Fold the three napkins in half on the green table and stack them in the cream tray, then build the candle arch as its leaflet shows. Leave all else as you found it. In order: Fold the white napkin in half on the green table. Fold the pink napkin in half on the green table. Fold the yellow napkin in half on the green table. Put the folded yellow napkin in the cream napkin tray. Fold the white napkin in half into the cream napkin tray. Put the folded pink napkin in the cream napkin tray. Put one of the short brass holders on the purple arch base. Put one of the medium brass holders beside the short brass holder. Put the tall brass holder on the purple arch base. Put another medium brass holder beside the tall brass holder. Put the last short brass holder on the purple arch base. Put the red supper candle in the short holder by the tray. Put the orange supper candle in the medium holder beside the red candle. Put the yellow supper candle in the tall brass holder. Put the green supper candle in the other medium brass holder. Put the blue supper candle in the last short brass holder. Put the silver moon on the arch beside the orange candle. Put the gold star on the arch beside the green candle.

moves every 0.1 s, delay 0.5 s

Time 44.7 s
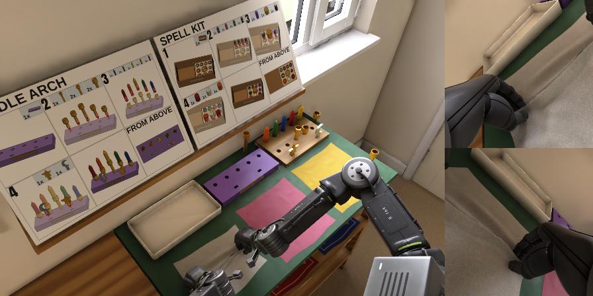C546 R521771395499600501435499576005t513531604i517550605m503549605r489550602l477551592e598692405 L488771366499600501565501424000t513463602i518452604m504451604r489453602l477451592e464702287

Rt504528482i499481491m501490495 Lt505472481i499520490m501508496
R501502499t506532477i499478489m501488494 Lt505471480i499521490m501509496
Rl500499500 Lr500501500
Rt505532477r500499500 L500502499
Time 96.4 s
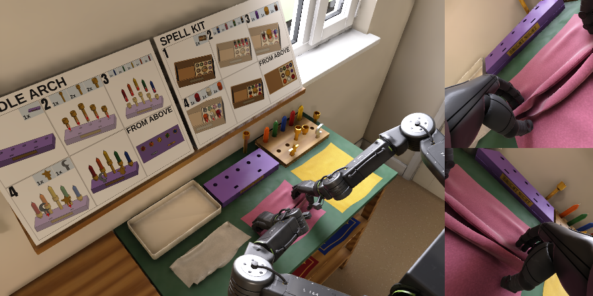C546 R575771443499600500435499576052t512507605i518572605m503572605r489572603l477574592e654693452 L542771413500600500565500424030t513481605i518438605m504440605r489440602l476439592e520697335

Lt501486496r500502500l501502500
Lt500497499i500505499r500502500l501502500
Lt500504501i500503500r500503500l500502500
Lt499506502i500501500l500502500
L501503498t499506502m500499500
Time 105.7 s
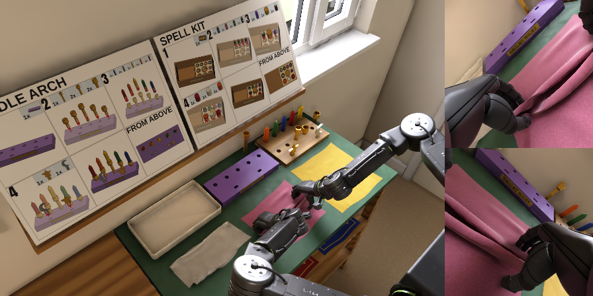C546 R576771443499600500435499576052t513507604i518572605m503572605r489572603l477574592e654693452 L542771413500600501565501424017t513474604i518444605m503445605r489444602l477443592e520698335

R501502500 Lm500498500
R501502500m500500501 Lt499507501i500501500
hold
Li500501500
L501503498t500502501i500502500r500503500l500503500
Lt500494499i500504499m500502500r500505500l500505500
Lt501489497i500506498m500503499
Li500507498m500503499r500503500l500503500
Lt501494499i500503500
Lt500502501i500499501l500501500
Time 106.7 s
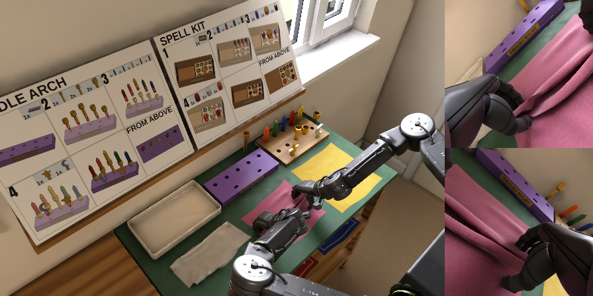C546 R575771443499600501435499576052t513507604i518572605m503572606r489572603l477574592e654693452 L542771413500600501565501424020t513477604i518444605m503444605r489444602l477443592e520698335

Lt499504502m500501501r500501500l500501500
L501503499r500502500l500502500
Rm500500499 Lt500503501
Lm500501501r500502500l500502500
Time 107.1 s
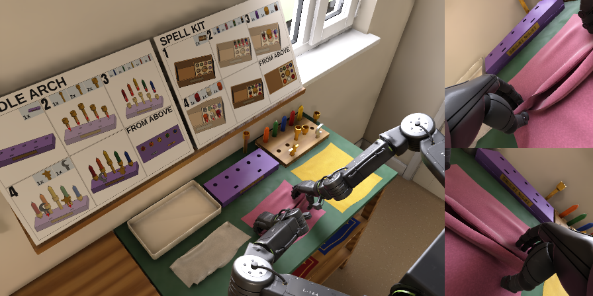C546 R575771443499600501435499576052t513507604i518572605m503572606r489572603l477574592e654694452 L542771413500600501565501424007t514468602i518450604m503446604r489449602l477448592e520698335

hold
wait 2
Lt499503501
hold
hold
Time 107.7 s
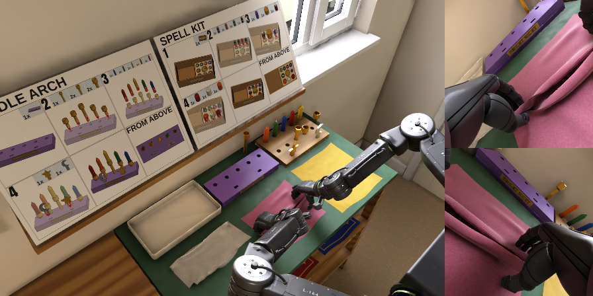C546 R576771443499600501435499576052t513507604i518572605m503572605r489572603l477574592e654693452 L542771413499600501565501424009t513470603i518449604m503447605r489452602l477450592e520698335

L501503498
Rt500500501 Lr500501500
hold
hold
Rm500500501 Ll500501500
R501502500
Lm500501500
Rt501500499
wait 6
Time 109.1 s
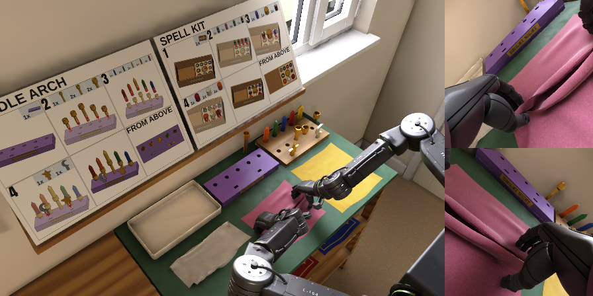C546 R575771443499600500435499576052t513507605i518572605m503572605r489572603l477574592e654693452 L542771413499600501565501424010t513470604i518449605m503447605r489453602l477452592e520698335

R501503500
Ll500499500
R501502500 Lt500503501r500498500l500497500
Lt500504501i500498501m500500501r500494500l500494500
Rt500500501 Lr500493500l500494500
Lt499505501
L501503499t499505501i500497500l500498500
R500503500m500500499 Lt499505501
Lt499506501i500497500
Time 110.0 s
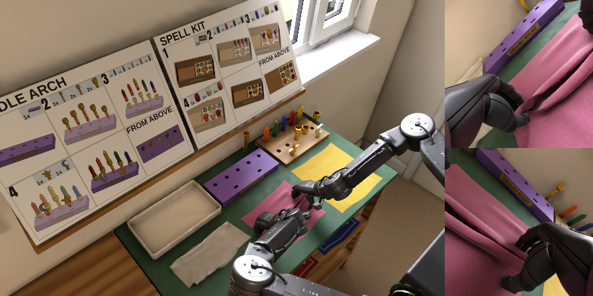C546 R575771443499600501435499576052t513507604i518572605m504572605r489572603l477574592e654694452 L542771413499600501565501424010t513470604i518449605m503447605r489453602l477451592e520698335

Li500499500m500499500
R501502500 Lt499506501
Rt500501499 Lt499507501i500501500
Rm500500501
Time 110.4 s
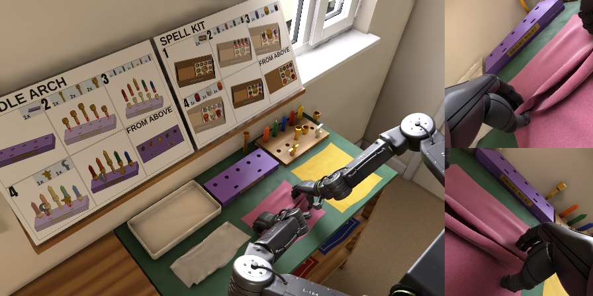C546 R576771443499600501435499576052t513507605i518572605m504572605r489572603l477574592e654693452 L542771413499600501565501424012t513472604i518448605m503447605r489446602l477445592e520698335

hold
R501502500t501501500 Lt499508501
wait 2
Lt500502500r500503500l500502500
Lt501493498i500504499m500502499r500505500l500505500
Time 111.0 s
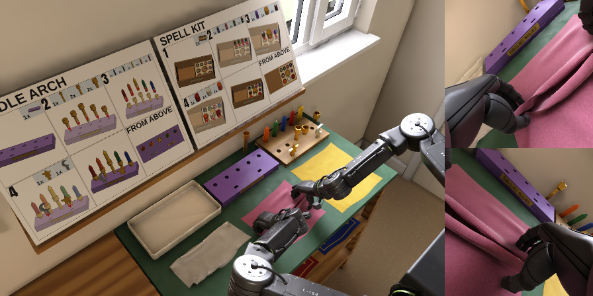C546 R575771443499600500435499576052t512506604i518572605m504572605r489572603l477574592e654694452 L542771413500600501565501424014t513473604i517446605m503447605r489446602l477445592e520698335

Lt501487496i500507498m500503499
Lt502483494i500509497m500504498
Rt501502501 Lt501489496m500503499
L501503498t500496499i500505499r500501500l500501500
Lt500501501i500502500m500501501
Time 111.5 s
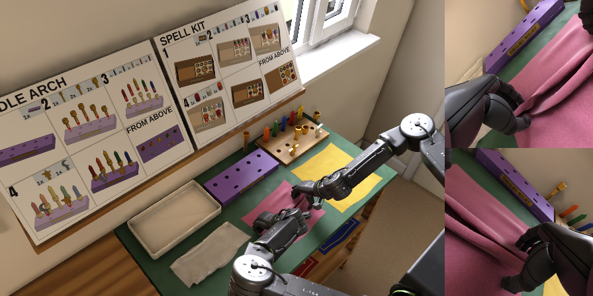C546 R575771443499600501435499576052t512506604i518572605m504572605r489572603l477574592e654694452 L542771413500600501565501424016t512475604i517446605m503447605r489447602l477445592e520698335

Lt500503502r500501500
Lt500504502i500501500r500502500l500501500
Rm499500500 Lt499505502
Lt499504502i500500501l500502500
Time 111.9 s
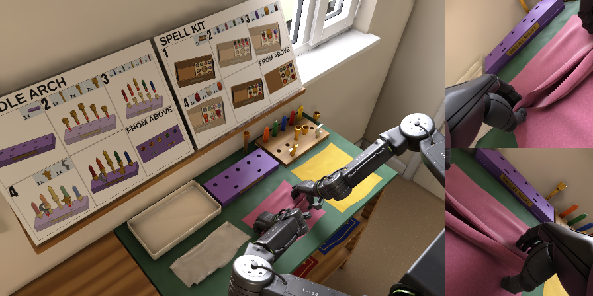C546 R575771443499600501435499576052t512506604i518572605m504572605r489572603l477574592e654694452 L542771413500600501565501424000t514462600i518450604m503449604r489451602l477450592e520698335

R501502500 Lt499504502i500499501m500500501
Lt500503501r500501500
Li500500501m500501500r500502500l500501500
hold
Rt501501500 L501503499
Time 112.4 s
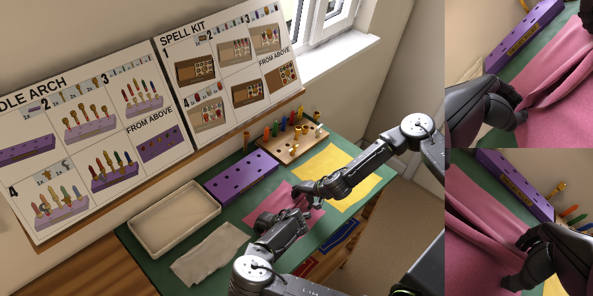C546 R575771443499600500435499576052t513507605i518572605m504572605r489572603l477574592e654694452 L542771413499600501565501424004t513466602i518450604m503449604r489453602l476451592e520698335

Ll501501500
hold
Rm501501500
L501503499
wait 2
Rt501501499
hold
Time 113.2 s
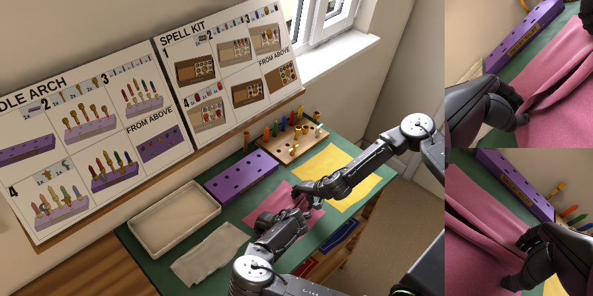C546 R576771443499600500435499576052t513507604i518572605m504572605r489572603l477574592e654694452 L542771413500600501565501424007t513470604i518451606m503450605r489455602l477454592e520698335

Rm500500501
hold
R500502500
Rt500500501
R501503499
Rt499500501
R501503500m500501500
R501503500
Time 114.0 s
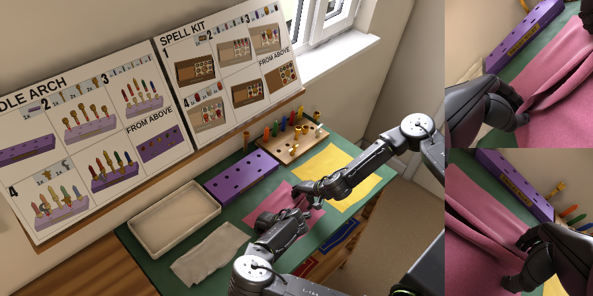C546 R575771443499600501435498576051t513507604i518572605m503572605r489572603l477574592e654694452 L542771413500600501565501424007t513470604i518451605m503450605r489455602l477454592e520698335

hold
R501502500t499499500
Rt499498500
Li500499500r500498500l499498500
L501502498t500502501i500498500m500499501r500495500l500495500
R501503500 Lm500498501r500493500l500493500
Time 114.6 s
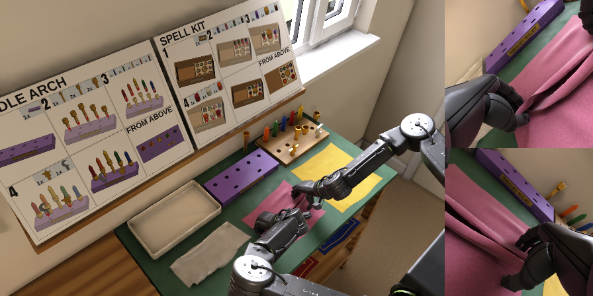C546 R575771443499600500435499576051t513508605i518572605m503572605r489572603l477574592e654694452 L542771413500600501565501424007t513470604i518451606m503450605r489455602l477454592e520698335

L501503499t500503500i500498500m500498500
R501502500t499498500 Li500498500
Lt499504500m500498500
Rt499497500 Lt499504501
Lt500504502i500497501m500498501
R501503500 Lt500502501i500499501m500499501r500503500l500503500
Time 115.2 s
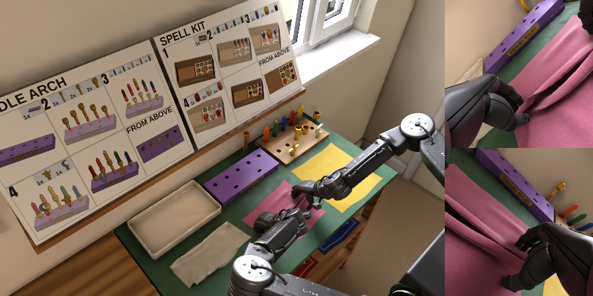C546 R575771443499600500435499576051t513508605i518572605m503572605r489572603l477574592e654694452 L542771413500600501565501424008t513470604i518450605m503450605r489450602l477448592e520698335

Lt501495499i500502500m500501500r500506500l500505500
Lt501492497i500505498m500503499l500505500
Lt501495498i500503499l500504500
R501502500 Lt500499500i500502500m500501500r500502500
L501502498t499503501i500501500
Rt499497499
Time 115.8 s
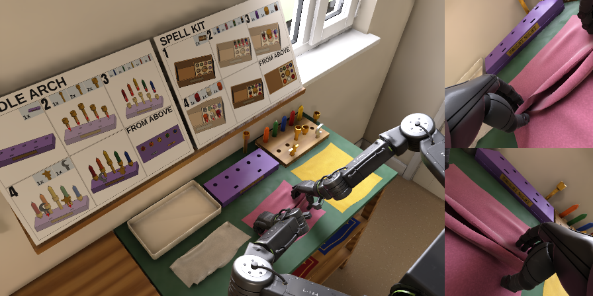C546 R575771443499600500435499576051t513507605i518572605m503572605r489572603l477574592e654694452 L542771413500600501565501424009t513470604i517450605m503449605r489450602l477448592e520698335

L501503498t500503501
hold
R501502499 Li500500501
R501503499m501502500
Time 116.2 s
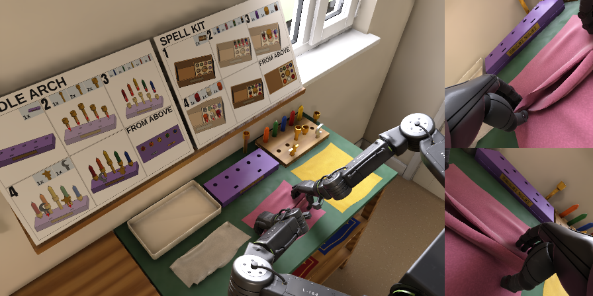C546 R575771443499600500435499576052t513507605i518572605m503571605r489572603l477574592e654694452 L542771413500600501565501424003t513466603i517451605m503451604r489454602l477453592e520698335

Lt500502500
Rt499499501 Lr500501500l500501500
R501502500 Lt500501500
hold
R501503500
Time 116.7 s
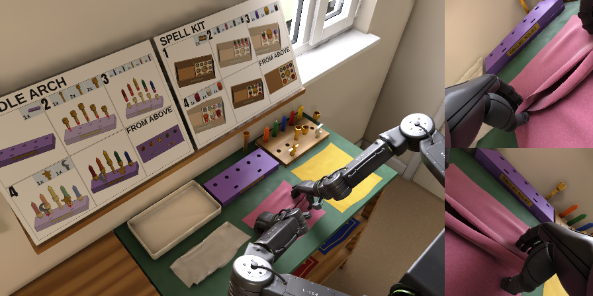C546 R575771443499600501435499576053t512506604i518572605m503571605r489572603l477574592e654694452 L542771413500600501565501424006t513469603i517450605m503450605r489455602l477453592e520698335

Rm499500500
Rm499499500
L501503499
hold
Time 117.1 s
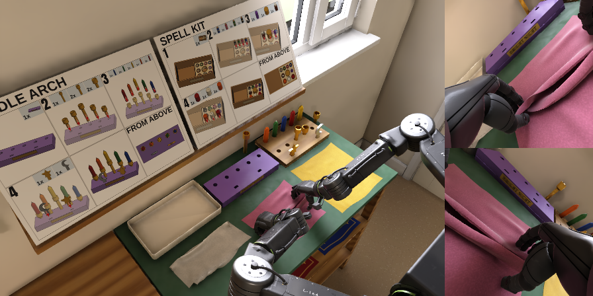C546 R575771443499600500435499576053t512507604i518572605m504573605r489572603l477574592e654694452 L542771413500600501565501424008t513471604i517450606m503450605r489456602l477454592e520698335

R501502500t500499500
hold
R502503500
Rt501499500
Rm500499501
hold
R501502500
hold
R501503500
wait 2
Rt501500500
Rm499499500
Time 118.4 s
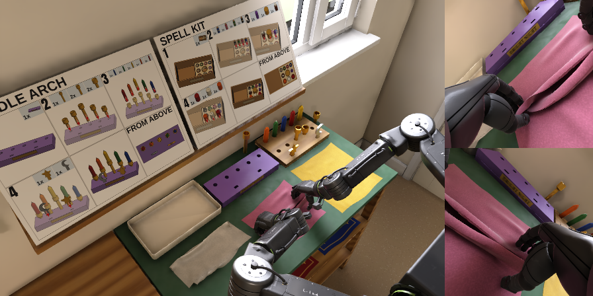C546 R575771443499600501435499576053t512506605i518572605m504572606r489572603l477574592e654694452 L542771413500600501565501424008t513471604i517450606m503450605r489456602l477454592e520698335

hold
hold
R501502500
hold
hold
R502503500t501501500
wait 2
R501502500m500499500 Lt500497500i500502499m500501500
R501503500 Lt500493499i500504499m500502500
Lt501489497i500506498m500503500
Lt501493497
Lt500497499i500504498r500501500l500501500
Rt502502501 Lt500500501i500503499
R501502500 Lt500501501m500501500
Lt500501500i500501500
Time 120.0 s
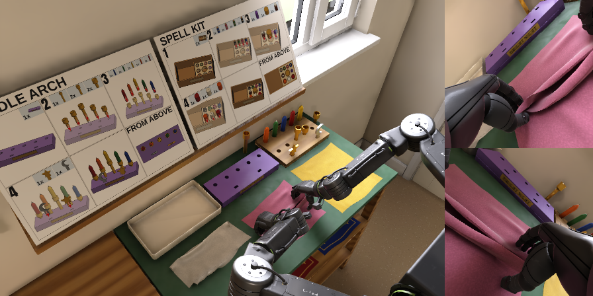C546 R575771443499600501435499576053t512506604i518572605m503572605r489572603l477574592e654694452 L542771413500600501565501424005t513468604i517451605m503451605r489456602l477454592e520698335

L501503498t500501500r501501500l500501500
hold
Lt500501500r500501500
Rt501502500
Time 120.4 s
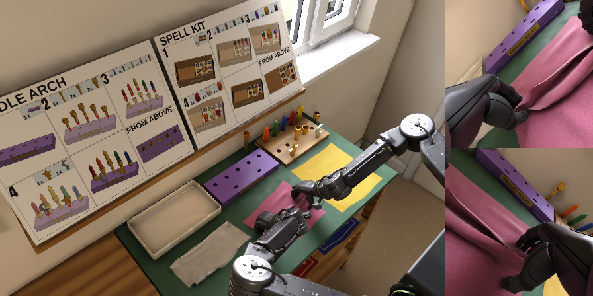C546 R575771443499600501435499576053t512506604i518572605m503572605r489572603l477574592e654694452 L542771413499600501565501424001t513466603i518452605m503452605r489456602l477455592e520698335

R501503499
Rm500501500
hold
R501502500t501502499 L501504498
Lt500501500
R501503500 L501503498
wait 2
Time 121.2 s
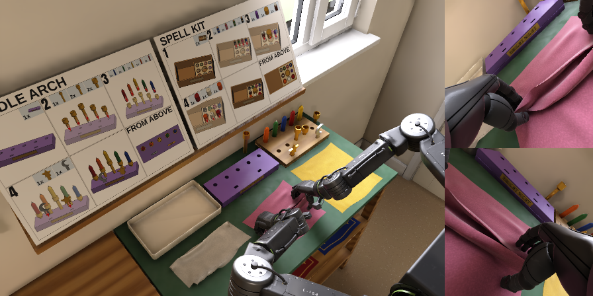C546 R575771443499600500435499576052t513507605i518572605m503572605r489572603l477574592e654694452 L542771413499600501565501424004t513468604i518452605m503451605r489458602l476456592e520698335

hold
Rt501502501
Rm500499500
L501504499
R501502500
L501503498
L501503498t500500501i500500501
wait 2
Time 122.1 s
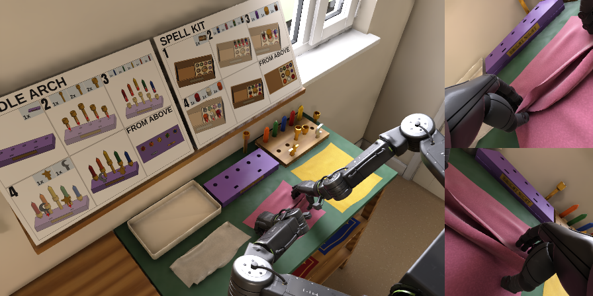C546 R575771443499600501435499576052t513507604i518572605m503572605r489572603l477574592e654694452 L542771413499600501565501424004t513469604i518452605m503451605r489458602l476456592e520698335

hold
Rt501501500 Li500501500r500501500l500501500
Lm500502500
R500503500
L501503498t500499500
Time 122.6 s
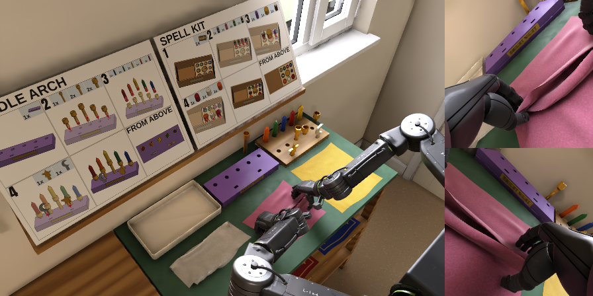C546 R576771443499600500435499576051t513507605i518572605m503572605r489572603l477574592e654694452 L542771413500600501565501424004t513468604i518453606m503452605r489458602l476456592e520698335

hold
R501502500m500501500
Rm500501501 Lr500501500
hold
Rt500501501 Ll501501500
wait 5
Rt500500499
Rm500502500
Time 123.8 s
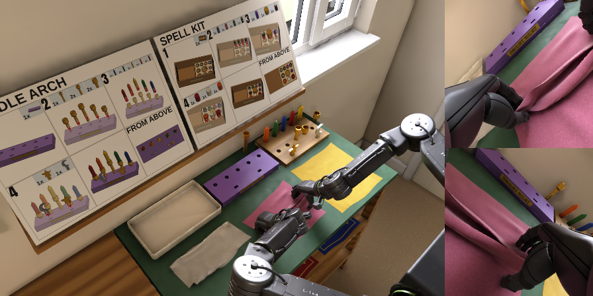C546 R575771443499600500435499576052t513507605i518572605m503571606r489572603l477574592e655694452 L542771413500600501565501424003t513468604i518453606m503452605r489459602l477458592e520698335

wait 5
Lr500498500l499497500
Lt500501500i500500499m500501500r500495500l500496500
Li500499500r500493500l499493500
Li500499500l500495500
hold
Rt499501501
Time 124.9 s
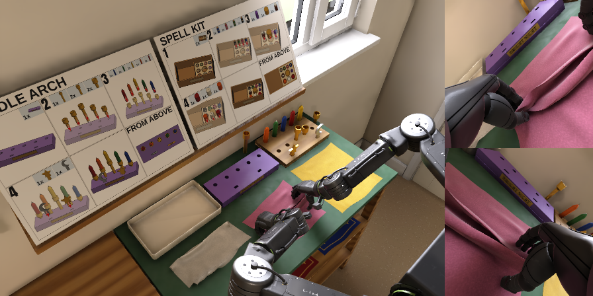C546 R575771443499600501435499576052t513507604i518572605m504572605r489572603l477574592e655694452 L542771413500600501565501424003t513468604i518453606m503452605r489459602l477458592e520698335

Lt499501500m501501500
hold
Rm499502500
R501503500 L501503499
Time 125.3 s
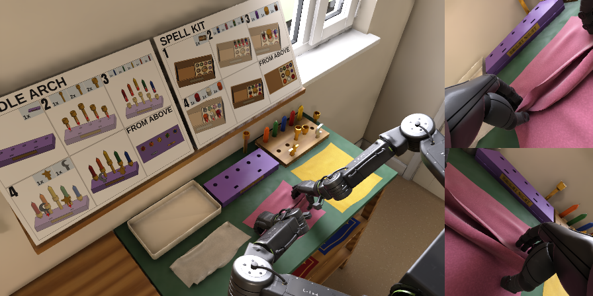C546 R576771443499600501435499576052t513507604i518572605m504572605r489572603l477574592e655694452 L542771413499600501565501424004t513468604i518453605m503452605r489452602l477451592e520698335

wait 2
R501502500 Lt500501501
Rt500500499m501500500 Lm500502500
Rm501499500
R501503500 Lm499502499
Lt500502500
Rm500499500
Lm500499500
Rm500498500
hold
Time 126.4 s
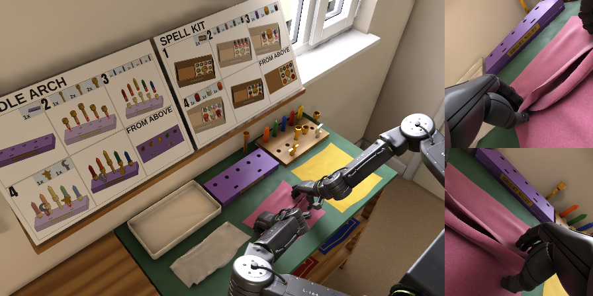C546 R575771443499600501435499576053t513507604i518572605m503573605r489572603l477574592e654694452 L542771413500600501565501424004t512469605i518452606m504452606r489452602l477451592e520698335

Rt499501501
hold
R501503500
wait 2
R501503500
Lt501503500
Li500500499
R501502500
Rt500501500m500501500 L501503499t501503501
L501503499t501495499i500503499m500501500r500505500l500505500
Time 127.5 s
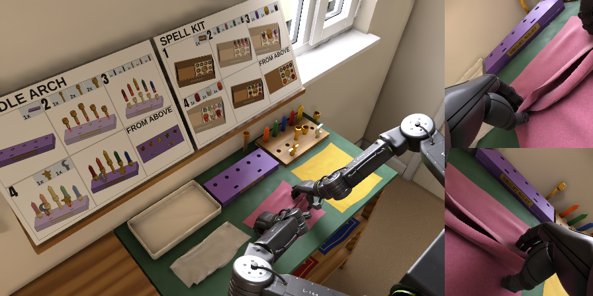C546 R575771443499600500435499576052t512507605i518572605m503572605r489572603l477574592e654694452 L542771413500600501565501424004t513469604i518452605m503453605r489452602l477451592e520698335

R501503500 Lt502486495i499508498m501503499
Lt503478490i499512496m501506498
hold
Lt502482492i500509496m500505498r500501500
L501503499t502485494i500508497r500501500l500501500
R501502500 Lt501488496i500507498m500504499r500502500
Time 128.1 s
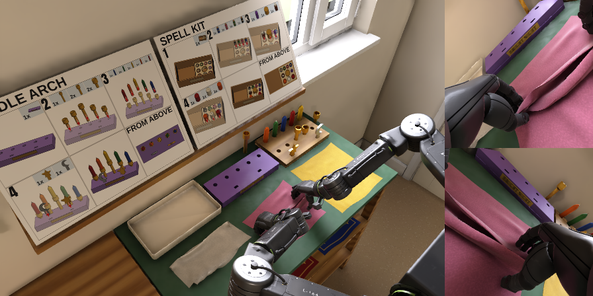C546 R575771443499600500435499576052t512507605i518572605m503572605r489572603l477574592e654694452 L542771413500600501565501424003t513468604i518454604m503453605r489454603l476453592e520698335

Lt501491497i499505499m500503500
Lt500493498i500504499m500502500
R501503500 Lt500495499i500503499l500501500
Lt500497499i500502499m500501500
Lt500498499i500501500
hold
Lt500499500
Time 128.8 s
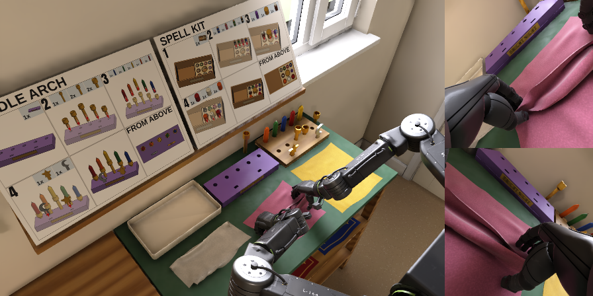C546 R575771443499600500435499576052t512507605i518572605m503572605r489572603l477574592e654694452 L542771413500600501565501424000t513467604i518454605m503454605r489458603l476457592e520698335

R501502500t501500499 L501503499t500499500
hold
Rm500499500 Li499500500
R501502500 Li500499500
R501503500 Lt500494498i500503499
Rt501501501m500500501 Lt502481492i500510496m500505498
Ri499500500 Lt505468482i499517491m501509495
Lt506463475i498521488m501511494
Lt506463475m501511494r500501500
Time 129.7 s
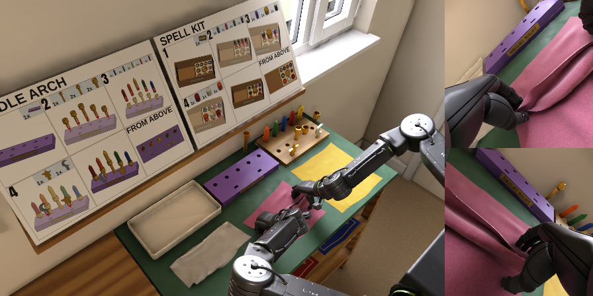C546 R575771443499600501435499576052t513507604i518572605m503572605r489572603l477574592e654694452 L542771413500600501565501424001t513468604i517455605m503454605r489458603l476457592e520698335

R501503500
hold
Li498522488m500511494l500501500
R501502500
Rm500499500 Lr500501500
R500503500 Lt505464475i498523488m503509496
hold
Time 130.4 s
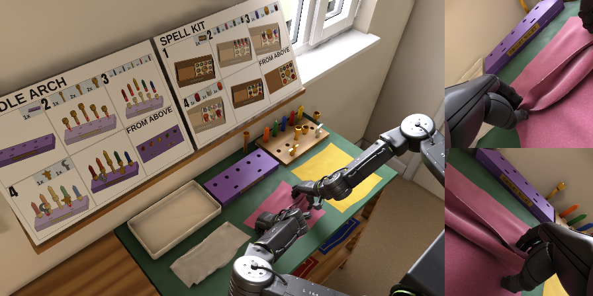C546 R575771443499600501435499576052t513507604i517572605m503572605r489572603l477574592e655694452 L542771413500600501565501424000t514465603i518454605m504454604r489459603l476457592e520698335

hold
Lm501508496
R501502500
Li498524488
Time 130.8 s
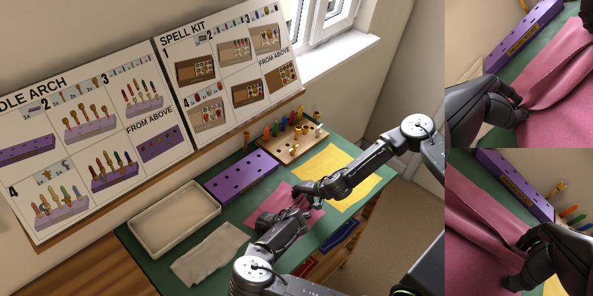C546 R576771443499600501435499576052t513507604i517572605m503572605r489572603l477574592e655694452 L542771413500600501565501424000t514465603i518454605m502459602r489460603l476458592e520698335

Lt505464476r500501500l501501500
R501503500t500500501
L500502499t505464475i498525487
Lm502507496l500501500
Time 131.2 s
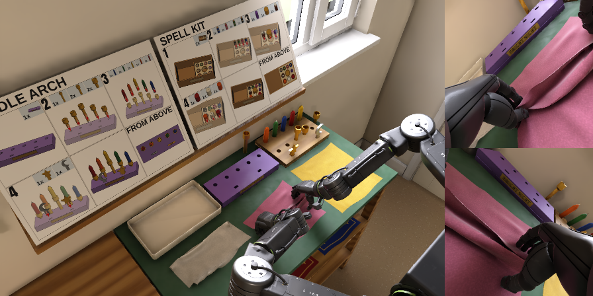C546 R575771443499600501435499576052t513507604i517572605m503572605r489572603l477574592e654694452 L542771413500600501565501424000t515464603i518453605m503458603r489460603l476458592e520698335

R501503500 L500503499t505464475m502508496
Rm500501500
R501502500
Rt500500499
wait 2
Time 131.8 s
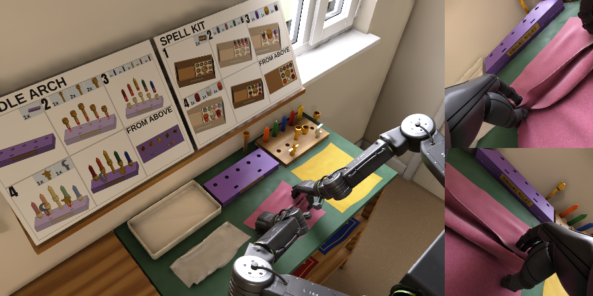C546 R575771443499600500435499576051t513507605i517572605m503571605r489572603l477574592e655694452 L542771413500600501565501424000t514464603i518453606m502460603r489461603l477459592e520698335

R501503500
hold
L500502499
hold
